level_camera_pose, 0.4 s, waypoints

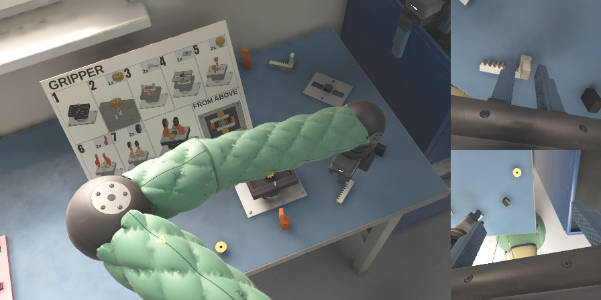R 338 682 654, 0 100 0, 88 0 48, 110. L 202 934 486, 0 100 0, 57 0 82, 25. Camera 969, -7 85 52, 100 8 0
R585670413500600500588500548110 L550734372500600500557500582025

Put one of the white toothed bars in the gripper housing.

L551735371500600500557500582000
